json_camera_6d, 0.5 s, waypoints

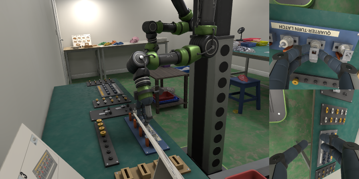R 68 -165 1311, -37 93 8, -81 -28 -52, 26, tips 0 -22 145, 12 21 147, -12 21 147. L 42 125 822, 3 92 38, 33 35 -88, 14, tips 0 16 145, 12 -16 147, -12 -16 147. Base. Camera 450, -6 -95 -31
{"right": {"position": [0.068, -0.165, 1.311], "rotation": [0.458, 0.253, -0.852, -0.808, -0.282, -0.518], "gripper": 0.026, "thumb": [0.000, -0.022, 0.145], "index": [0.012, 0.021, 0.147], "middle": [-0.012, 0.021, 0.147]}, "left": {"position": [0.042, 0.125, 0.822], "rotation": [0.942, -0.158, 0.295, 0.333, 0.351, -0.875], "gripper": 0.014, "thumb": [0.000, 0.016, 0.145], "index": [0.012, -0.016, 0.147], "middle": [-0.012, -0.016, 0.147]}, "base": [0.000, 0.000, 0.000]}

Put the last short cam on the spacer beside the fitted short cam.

{"right": {"position": [0.068, -0.165, 1.311], "rotation": [0.458, 0.253, -0.852, -0.808, -0.281, -0.518], "gripper": 0.026, "thumb": [0.000, -0.022, 0.145], "index": [0.012, 0.020, 0.147], "middle": [-0.012, 0.021, 0.147]}, "left": {"position": [0.043, 0.136, 0.826], "rotation": [0.942, -0.157, 0.296, 0.333, 0.352, -0.875], "gripper": 0.000, "thumb": [0.000, 0.005, 0.141], "index": [0.012, -0.005, 0.143], "middle": [-0.012, -0.007, 0.144]}, "base": [0.000, 0.000, 0.000]}
